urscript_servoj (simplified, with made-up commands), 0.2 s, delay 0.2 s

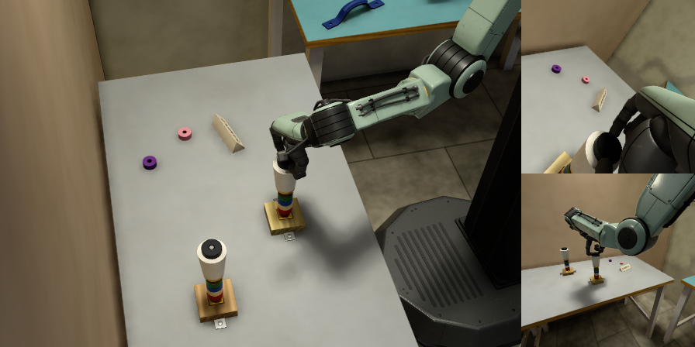R joints -19 24 80 -38 -108 91, 628 58 1008, 1 0 -100, 13 -99 0, 20, tips 23 29 129, 23 83 131, 8 54 76, -14 52 68. Torso joints 832. Camera 1012 1035 2228, -20 -61 -77, -95 30 1
servoj([-0.3350, 0.4172, 1.3995, -0.6708, -1.8801, 1.5940])
rq_move(210)
set_thumb([0.023, 0.029, 0.129])
set_index([0.023, 0.083, 0.131])
set_middle([0.008, 0.054, 0.076])
set_ring([-0.014, 0.052, 0.068])
set_torso([0.832])

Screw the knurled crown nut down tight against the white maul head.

servoj([-0.3324, 0.4480, 1.3512, -0.6628, -1.9207, 1.6499])
rq_move(203)
set_thumb([0.022, 0.026, 0.129])
set_index([0.023, 0.086, 0.131])
set_middle([0.008, 0.053, 0.077])
set_ring([-0.014, 0.051, 0.068])
